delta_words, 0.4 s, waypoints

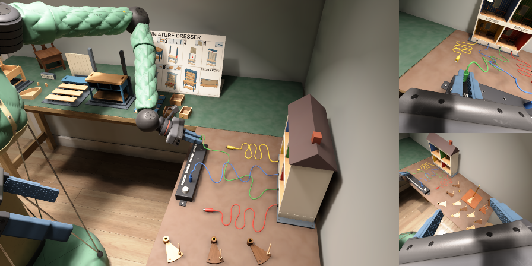R -209 346 255, 73 65 22, 54 -34 -77, 110. L -11 743 874, 91 42 -4, -5 1 -100, 11. Base. Camera 1595, -1 63 78, 100 1 0

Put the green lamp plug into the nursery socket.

R near 1 tipaway 0 L left 1 down 9 tipnear 1 ccw 1 tipright 5 close 11 B500499500
